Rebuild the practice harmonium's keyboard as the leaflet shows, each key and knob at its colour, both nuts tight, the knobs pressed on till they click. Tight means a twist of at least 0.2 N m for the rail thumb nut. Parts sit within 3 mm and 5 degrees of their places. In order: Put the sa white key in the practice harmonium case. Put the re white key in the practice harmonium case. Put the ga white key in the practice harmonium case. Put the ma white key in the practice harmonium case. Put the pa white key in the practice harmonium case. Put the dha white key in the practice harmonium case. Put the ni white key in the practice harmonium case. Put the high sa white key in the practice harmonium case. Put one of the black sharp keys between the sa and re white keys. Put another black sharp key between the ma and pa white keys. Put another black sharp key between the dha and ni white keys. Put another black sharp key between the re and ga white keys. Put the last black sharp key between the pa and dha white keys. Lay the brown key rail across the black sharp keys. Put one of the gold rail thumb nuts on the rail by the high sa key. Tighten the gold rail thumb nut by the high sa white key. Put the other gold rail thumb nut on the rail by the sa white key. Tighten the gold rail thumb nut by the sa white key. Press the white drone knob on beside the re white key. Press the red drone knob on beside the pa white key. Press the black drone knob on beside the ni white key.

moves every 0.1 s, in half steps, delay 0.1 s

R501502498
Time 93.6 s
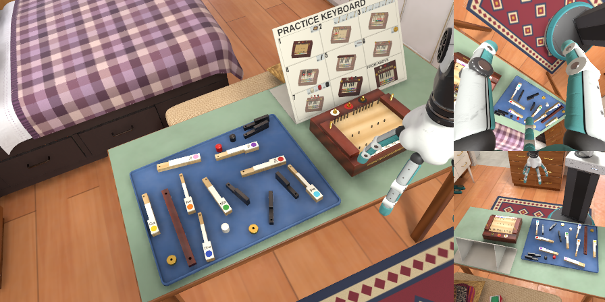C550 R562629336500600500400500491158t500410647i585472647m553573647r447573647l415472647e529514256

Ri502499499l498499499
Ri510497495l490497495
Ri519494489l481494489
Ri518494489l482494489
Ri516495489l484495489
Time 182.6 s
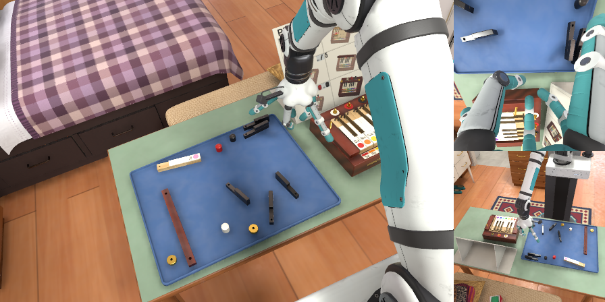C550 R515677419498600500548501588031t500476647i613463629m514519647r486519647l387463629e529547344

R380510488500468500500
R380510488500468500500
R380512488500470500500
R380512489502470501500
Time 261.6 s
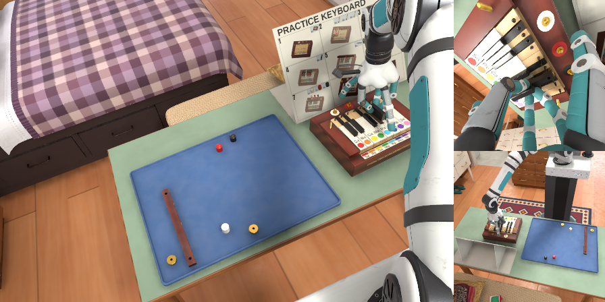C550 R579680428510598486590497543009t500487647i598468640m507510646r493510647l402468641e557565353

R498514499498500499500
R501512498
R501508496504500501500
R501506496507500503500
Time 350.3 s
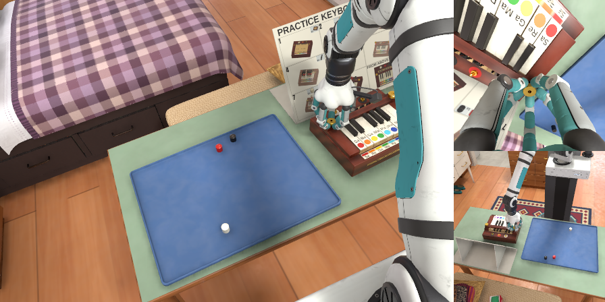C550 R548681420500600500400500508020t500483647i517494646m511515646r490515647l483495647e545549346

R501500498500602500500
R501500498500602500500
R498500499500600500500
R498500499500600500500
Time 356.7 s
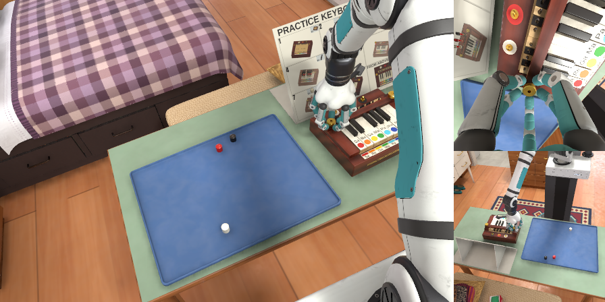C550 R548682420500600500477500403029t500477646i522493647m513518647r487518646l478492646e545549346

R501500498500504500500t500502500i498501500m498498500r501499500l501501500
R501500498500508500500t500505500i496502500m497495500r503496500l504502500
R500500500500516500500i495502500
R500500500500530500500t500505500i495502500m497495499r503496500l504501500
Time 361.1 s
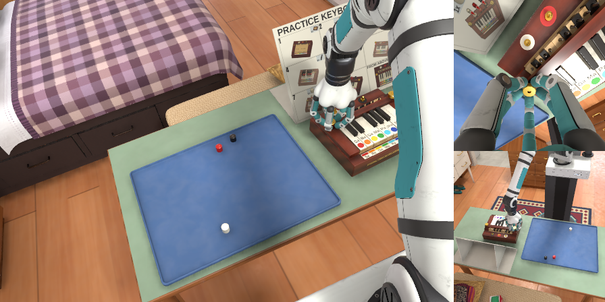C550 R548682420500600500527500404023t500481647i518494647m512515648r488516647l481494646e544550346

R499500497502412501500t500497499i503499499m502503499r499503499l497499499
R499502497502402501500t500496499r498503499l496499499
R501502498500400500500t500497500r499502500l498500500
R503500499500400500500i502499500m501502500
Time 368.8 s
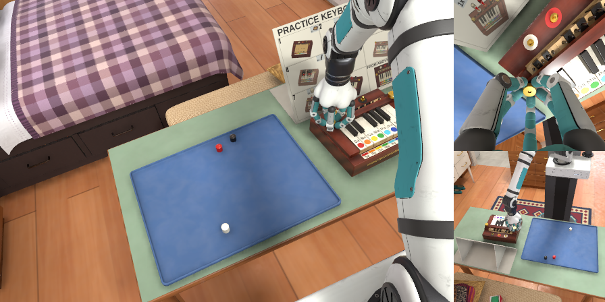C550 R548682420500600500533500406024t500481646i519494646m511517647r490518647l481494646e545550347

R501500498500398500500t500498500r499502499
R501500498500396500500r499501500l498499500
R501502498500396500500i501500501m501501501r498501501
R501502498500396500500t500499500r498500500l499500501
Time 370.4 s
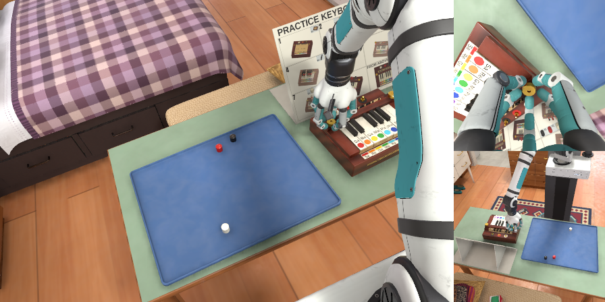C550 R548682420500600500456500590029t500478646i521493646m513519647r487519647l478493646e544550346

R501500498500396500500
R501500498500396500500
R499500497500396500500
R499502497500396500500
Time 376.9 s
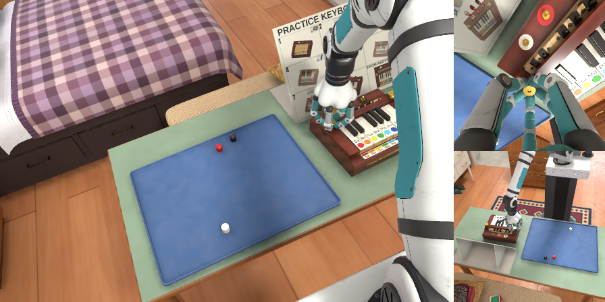C550 R548682420500600500515500401020t500482646i515490645m511514646r491515646l483498646e544550346

Ri493513495l516494493
R501500498500500500500t500506497i494508496m492495496r503490495l512497495
R500500500502496501500t500502499i498501499m498499499r500497499l504499499
R500502500502490501500t500499500i499497500m501500500r500501500l500501500
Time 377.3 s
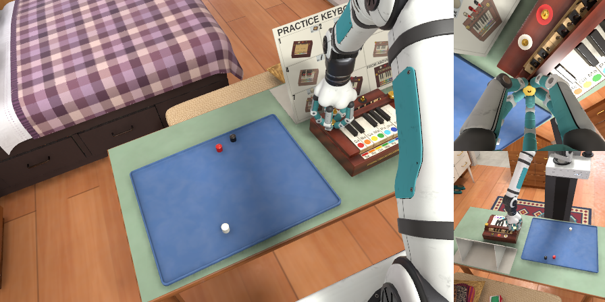C550 R548682420500600500517500401020t500482646i517494646m511514646r491516646l482497646e545550346

R501500498500484500500m500501500r499500500l499500500
R501496498500482500500t500499500i500497500m500501500r499500500
R500480500500488500500i500498499r499500499l499499499
R496462494500492500500t500499499i501499499m501501499r499501499
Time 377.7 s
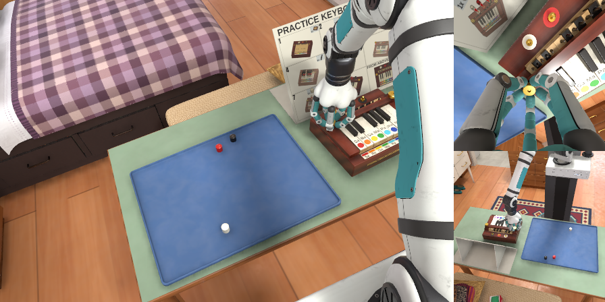C550 R548681420500600500528500404024t500480646i517490646m512516647r490517647l480498646e544548346

R482450480500484500500t500499500l499499500
R462452466500468500500t500498500i502502500m501502500r498501500l499498500
R438474445500446500500i503502501r498500501l499497501
R420496430500430500500i503503501r498500501
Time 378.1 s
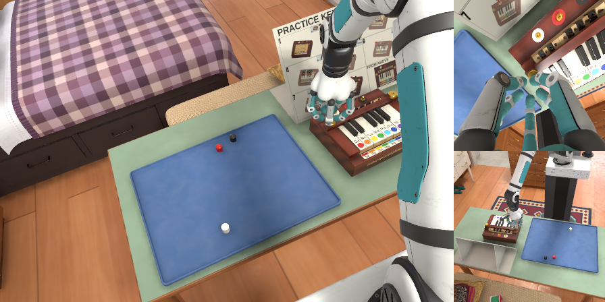C550 R541671415500600501546500411026t500479646i518491646m513517646r489518646l480496646e540539338

R414506423500424500500l499498501
R414508423498424499500
R414512423497424501500
R413514425499424502500
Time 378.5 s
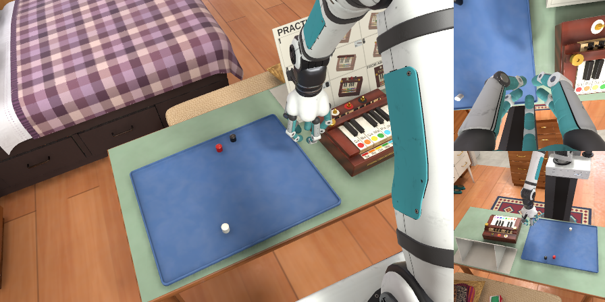C550 R522672398501600500587500451027t500478646i521493646m513517646r487518647l479494647e531533331

R414516423499426502500
R414518423500426500500
R415520426500424500500
R415522426499424502500
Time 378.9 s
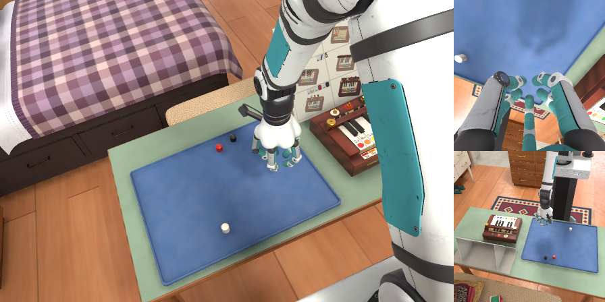C550 R503675382501600501600499507027t500478646i521493646m513517646r487518647l479494647e521530325

R415524426497426501500
R415526426497426501500
R417528427499428502500
R422530431499432502500
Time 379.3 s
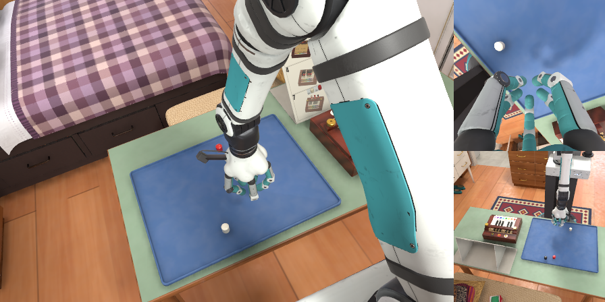C550 R483681365501600500579499561027t500478646i521493646m513517646r487518647l479494647e509531321

R435532442499442502500
R452532458499456502500
R475532475499476502500
R491532490499492502500
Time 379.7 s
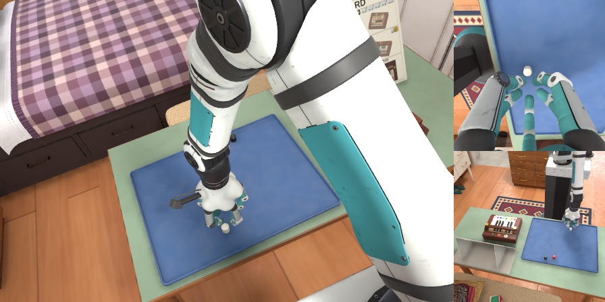C550 R470687354501600500549499587027t500478646i521493646m513517646r487518647l479494647e500535319

R499518497
R500506500
R502500501500500500500
hold
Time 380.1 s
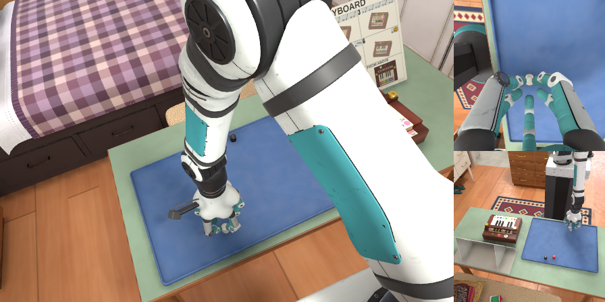C550 R469691353500600500548500588027t500478646i521493646m513517646r487518647l479494647e499537320

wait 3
R503502499
hold
hold
R503504499
R503514499
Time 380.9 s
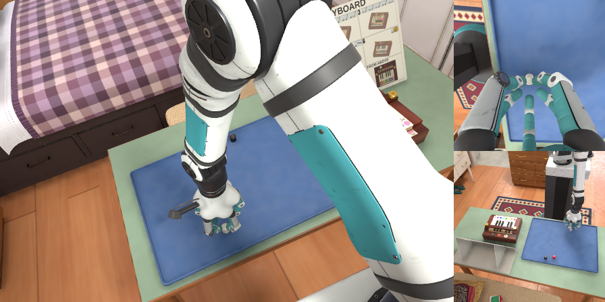C550 R470691353500600500548500588027t500478646i521493646m513517646r487518647l479494647e499537320

R503524499
R503532499
R503536499
R503532499
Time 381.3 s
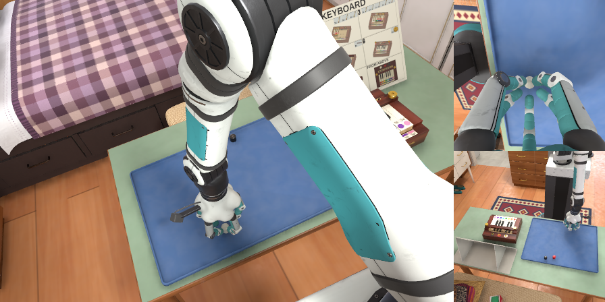C550 R470696353500600500548500588027t500478646i521493646m513517646r487518647l479494647e496542324

R503522499
R502512501
hold
hold
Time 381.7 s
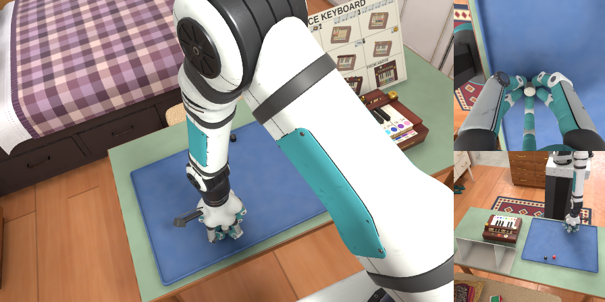C550 R470700354500600500548500588027t500478646i521493646m513517646r487518647l479494647e495544325

hold
Rt500503500i497501500m498498500r502497500l504501500
Rt500504500i496502500m497497500r503496500l505501500
Ri496502500r503496500l505501500
Rt500504500i495502500m497496500r503495500l506501500
Rt500504500i495501500m498496500r503495500l506502500
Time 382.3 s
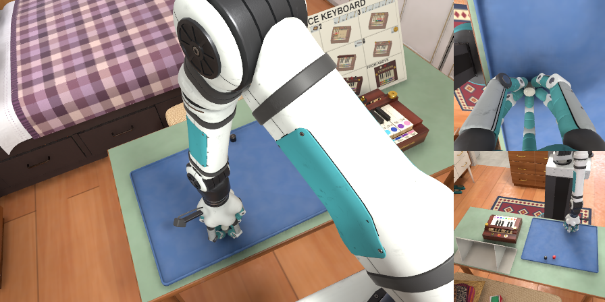C550 R470700354500600500548500588020t500482646i517495647m510515646r490514647l483495647e495544325

Rt500504500i497501500m498496500r503495499l506502499
Rt500502499i496501498m498497498r503496497l505502497
Rt500505497i490503494m495493495r506492494l510503494
Rt500509494i485505490m491488491r509488490l515505490
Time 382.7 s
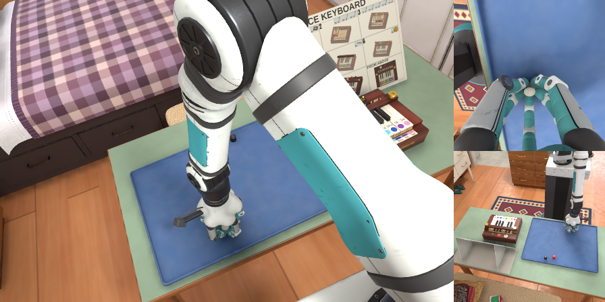C550 R470700354500600500548500588016t500483647i516495647m510513647r491513647l485495648e495544325

Rt500510494i484505490m491488491r509487491l516505490
R503490499i485505491
R503470499
R510450508
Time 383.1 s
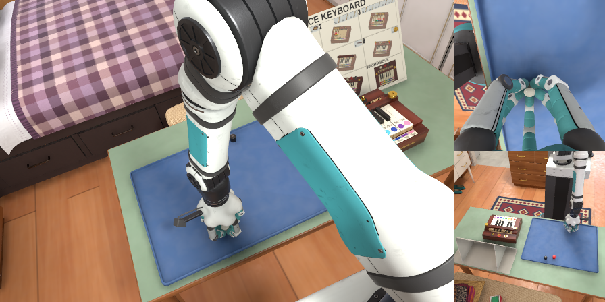C550 R470699354500600500548500588014t500484646i515495646m509513646r491512646l486495647e496542324

R525438523500496500500
R547440544500492500500
R569452566500490500500
R581464579500490500500
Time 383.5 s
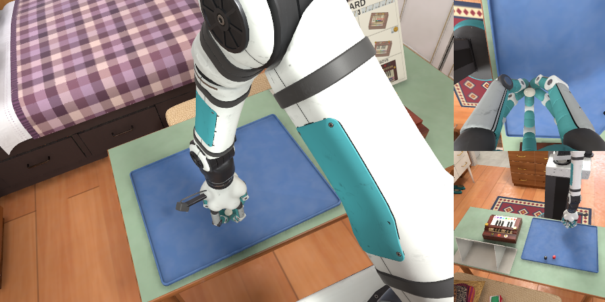C550 R477686361500600500544500590014t500484646i515495646m509513646r491512646l486495647e507533322

R584468582500490500500
R586470583500488500500
R585474585501488498500
R588480584501488498500
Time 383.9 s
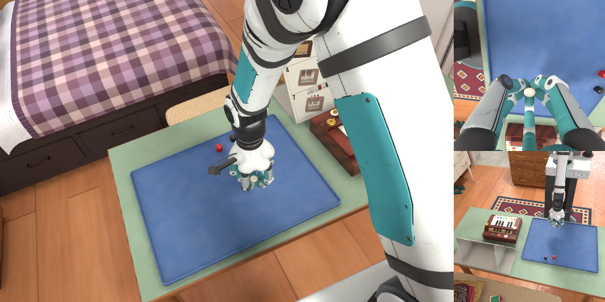C550 R496678379499600500536501593014t500484646i515495646m509513646r491512646l486495647e520532328

R588484584501488498500
R587486586501488498500
R587490586501488498500
R588492584502488501500
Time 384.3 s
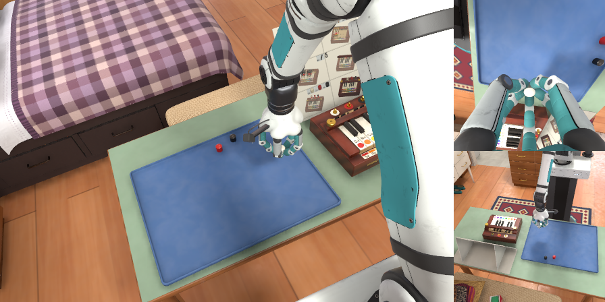C550 R515674399500600500527501596014t500484646i515495646m509513646r491512646l486495647e530536335

R588496584502488501500
R587500586501488498500
R587506586501488498500
R586510583501488498500
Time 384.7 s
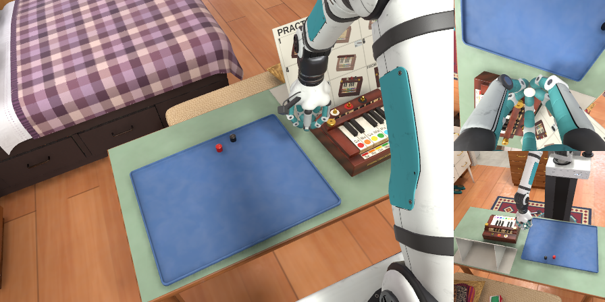C550 R534674418500600499518501598014t500484646i515495646m509513646r491512646l486495647e539546344

R583514580503488499500
R572516569503490499500i485506491r508488492l515503491
R556520554503492499500
R536526535
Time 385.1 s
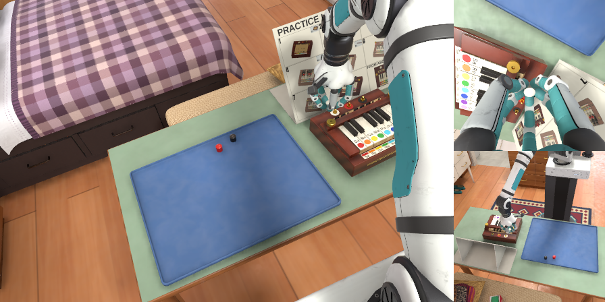C550 R551677435500600500510500600014t500484646i515495646m509513646r491512646l486495647e547559352

R518532515500498500500
R506526502
R501512498
R499502497503500499500
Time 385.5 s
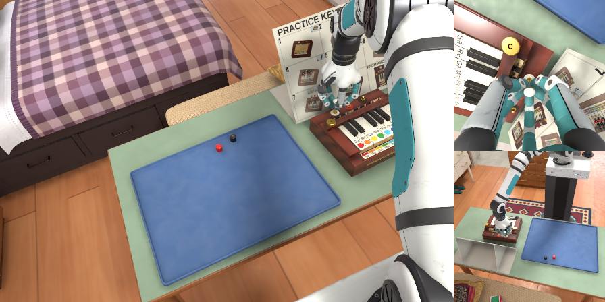C550 R555682438500600499508501600014t500484646i515495646m509513646r491512646l486495647e548564354

hold
hold
R501508498t500514491i479507485m488483487r513483487l522507485
R501514498t500517489i475508482m486480484r515480483l525508481
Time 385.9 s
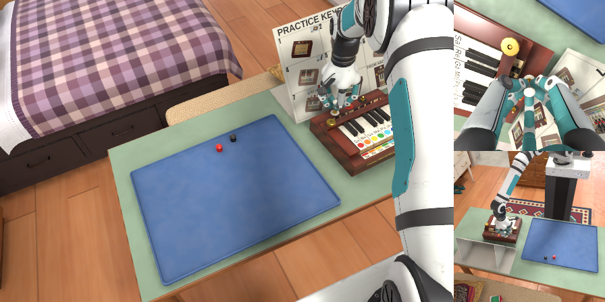C550 R555682438500600500508500600014t500484646i515495646m509513646r491512646l486495647e548564354

R501514498l526508481
R501514498
R499516497i475509483l525507482
R499516497
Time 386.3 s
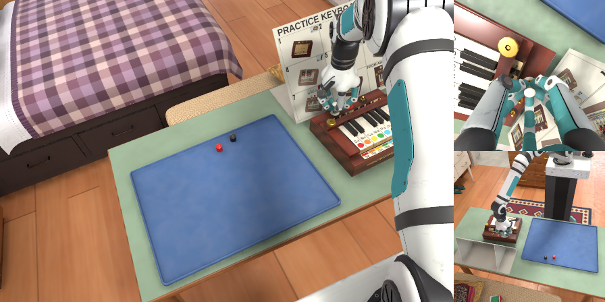C550 R555685438500600500508500600013t500485645i515495646m509513646r492512646l487496646e548566355

R501522498
R500518500
R501520498
R501524498
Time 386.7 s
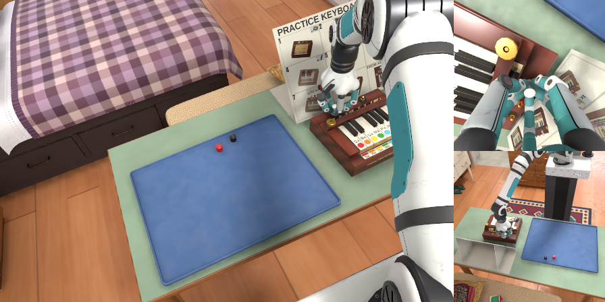C550 R555687438500600500508500600013t500485645i515495646m508512645r492511646l487495646e548567355

Ri475508483m486480484r515479483l525509482
R498522499
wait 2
R499516497
R499510497
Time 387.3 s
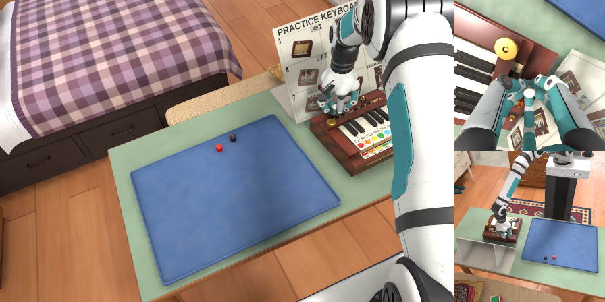C550 R555688438500600500508499600013t500485645i514494646m508512645r491511645l487495646e548567355

R500504500
R500498500
hold
hold
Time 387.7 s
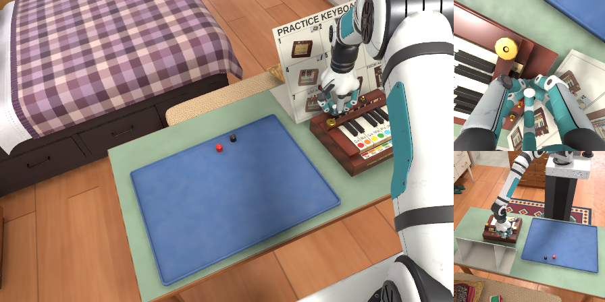C550 R555687438500600500508500600014t500485645i515495646m508512645r491511646l486495646e548567355

Rt500513493i481507488m489485489r512484488l520507487
R500502500t500504498i493502497m496494497r504494497l507502497
Rt500499500i501500500m501500500r499500500l499500500
hold
Rt500500499m500501499r500501499l500500499
R499500497t500500499i500500499m500501499r500501499l500500499
R499484497t500498499i502499499m502503499r499503499l498500499
R496464499t500497500i503499500m502503500
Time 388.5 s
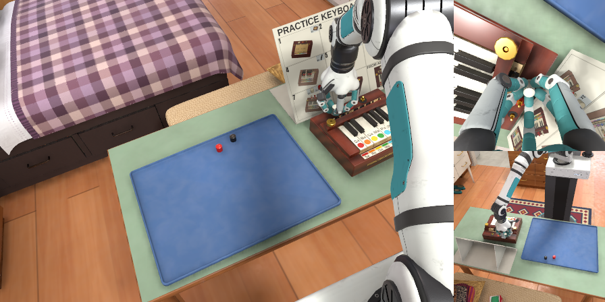C550 R555686438500600500508500600019t500482645i517494646m510514645r489514646l483494647e548566355

R479450494500494500500r499502500l498500499
R453450488500486500500m501501501r498502501l498499500
R420470484500480500500i502500501m501501501r498502501l497499501
R398494480500474500500t500499501m501501501r499502501l497499501
